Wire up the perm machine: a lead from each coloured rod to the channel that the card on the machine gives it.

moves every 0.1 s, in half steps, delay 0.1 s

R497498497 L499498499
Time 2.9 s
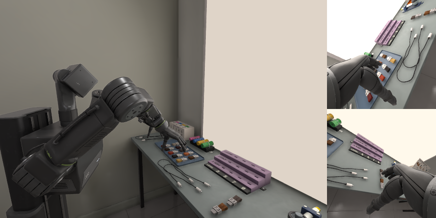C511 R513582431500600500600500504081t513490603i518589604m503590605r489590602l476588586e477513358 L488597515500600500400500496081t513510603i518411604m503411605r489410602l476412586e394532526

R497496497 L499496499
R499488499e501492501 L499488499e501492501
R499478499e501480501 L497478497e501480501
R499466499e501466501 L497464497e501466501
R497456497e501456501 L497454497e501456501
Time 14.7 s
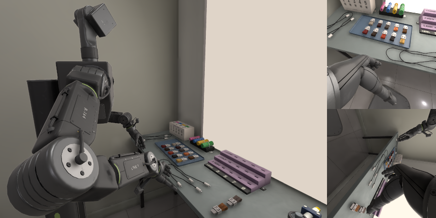C511 R511602402570570514469512594081t513490603i518589604m503590605r489590602l476588586e461535310 L465606500526576440463450422081t513510603i518411604m503410605r489410602l476412586e371550516

B550548575
L499500503 B551550577
B552551579
B552551579
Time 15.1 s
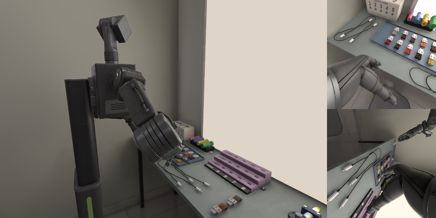C511 R528602450566570529449512585081t513490603i518589604m503590605r489590602l476588586e499535347 L462607535538576447481450415081t513510603i518411604m503410605r489410602l476412586e366550529

B552550578
B550549575
B548546572
B545543567
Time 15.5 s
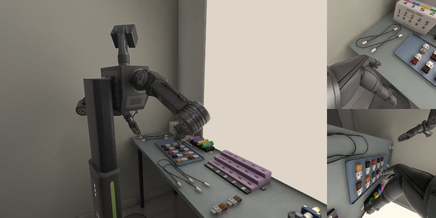C511 R535602500558570543432513572081t513490603i518589604m503590605r489590602l476588586e529535394 L451607569549576457500450413081t513510603i518411604m503410605r489410602l476412586e359550541

B541539561
B536534554
B531529547
B526524539
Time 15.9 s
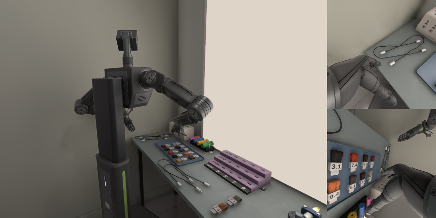C511 R531602540550570552420513559081t513490603i518589604m503590605r489590602l476588586e545535436 L437607593556575466515450415081t513510603i518411604m503410605r489410602l476412586e351550549

B521518530
B514512520
B507506510
hold
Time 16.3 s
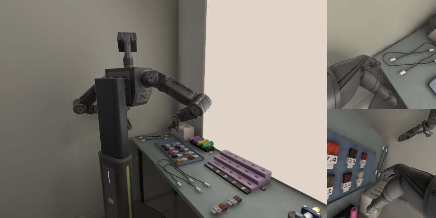C511 R527602557545570555416513553081t513490603i518589604m503590605r489590602l476588586e550535458 L429607603559575470522450416081t513510603i518411604m503410605r489410602l476412586e346550553

hold
hold
hold
hold
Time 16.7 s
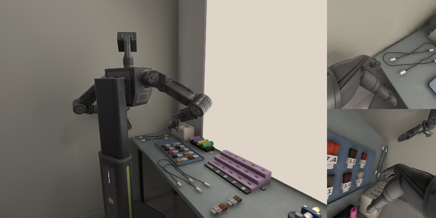C511 R527602556545570556416512552081t513490603i518589604m503590605r489590602l476588586e550535459 L429606602559576471522450416081t513510603i518411604m503410605r489410602l476412586e346550553

hold
hold
hold
hold
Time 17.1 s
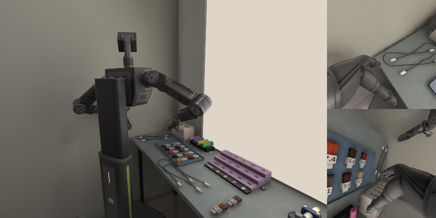C511 R527602557545570556416513552081t513490603i518589604m503590605r489590602l476588586e550535459 L429607602559576470522450416081t513510603i518411604m503410605r489410602l476412586e346550553

E490501
E466503
E432507
E400510
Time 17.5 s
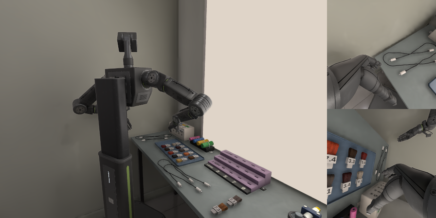C511 R527602557545570556416513552081t513490603i518589604m503590605r489590602l476588586e550535459 L429607602558576471522450416081t513510603i518411604m503410605r489410602l476412586e346550553

E380512
E376512
E391511
E421508
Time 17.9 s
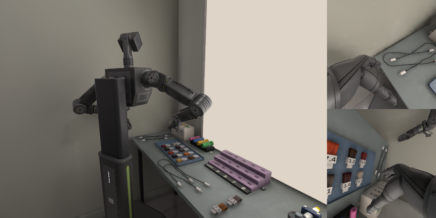C511 R527602557545570556416513552081t513490603i518589604m503590605r489590602l476588586e550535459 L429607602558576471522450416081t513510603i518411604m503410605r489410602l476412586e346550553

hold
hold
hold
hold
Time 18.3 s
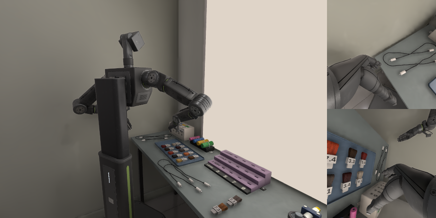C511 R527602557545570556416513552081t513490603i518589604m503590605r489590602l476588586e550535459 L429607602558576471522450416081t513510603i518411604m503410605r489410602l476412586e346550553

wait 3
Rm500499500
Ri498500500m500487500r500493501l500499501
Ri497500500m500460488r500468497l501483506
Ri496500500m501453471r501447476l505456499
Ri497500500m502463460r502453458l506447476
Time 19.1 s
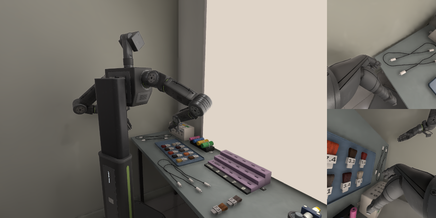C511 R527602557545570556416513552080t513490603i516589604m503574604r489580603l476584588e550535459 L429607602558576471522450416081t513510603i518411604m503410605r489410602l476412586e346550553

Ri498500500m502483468r502475460l504463460
Rr500496476
Rr500500493l500501485
Rr500500495l501501495
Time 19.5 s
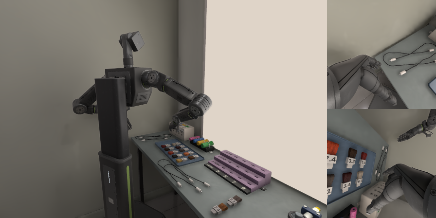C511 R527602557545570556416513552061t513489603i513589604m505537564r491534560l482532555e550535459 L429607602558576471522450416081t513510603i518411604m503410605r489410602l476412586e346550553

R495502511498504501500t500505501i500495501
R490508531496514505500t500511501i500489501
R482518566492526510500t500512501i500489501l500500499
R472526604490542517500t500513500i500488500
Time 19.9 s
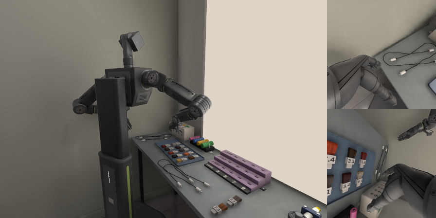C511 R527603558546570554417512554053t513494604i513583605m505536563r491534556l482533551e549537460 L429607602558576471522450416081t513510603i518411604m503410605r489410602l476412586e346550553

R461532634488550521500t500512500i500487500
R455534650489556522500t500512500i500487500
R452536657490558524500t500513500i500488500
R453540658491558526500t500511500i500495500
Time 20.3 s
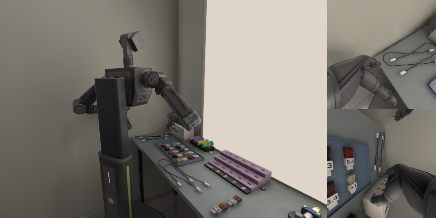C511 R522608578550579536433509574030t513509605i513568605m505536563r492534555l482533550e537561475 L429607602558576471522450416081t513510603i518411604m503410605r489410602l476412586e346550553

R452542657494556526500i500495500
R454546655496554527500t500502500e393542666
R458548650500550524500t500501500i500496500e411514660
R462552643502546520500t501514496i501484496m500500498r500500499l500500499e421494654
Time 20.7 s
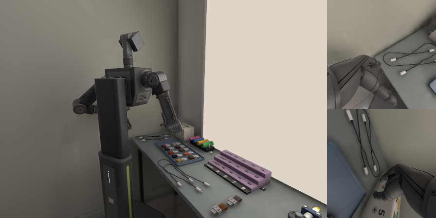C511 R515616604546587516460504592016t513519605i513560605m505536563r492534555l482533550e516576503 L429607602558576471522450416081t513510603i518411604m503410605r489410602l476412586e346550553

R466550623502538518500t500504499i500496499m500500499r500501500l501500500e436478636
R469546599502530513500t500498500i500503500r500500501l501500500e461470617
R478538571504520509500i499508502m500500501r500500501l500500501e485468588
R487528545e499474559
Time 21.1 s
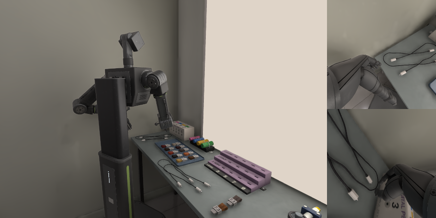C511 R508625626539592505483502598008t513525603i513554604m505536562r492534555l483533550e505574527 L429607603559576470522450416081t513510603i518411604m503410605r489410602l476412586e346550553

R496516522e504484534
R498508508
hold
R501500497500500500500
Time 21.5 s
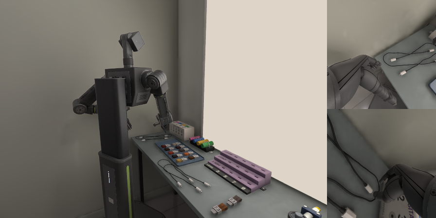C511 R506629632537593505487500599015t513520604i513558605m505536562r492534556l482533550e505570535 L429607602559576470522450416081t513510603i518411604m503410605r489410602l476412586e346550553

hold
hold
R502514496500494500500e512496504
R501530494501490502500e522492507
R501544494499490503500e522488514
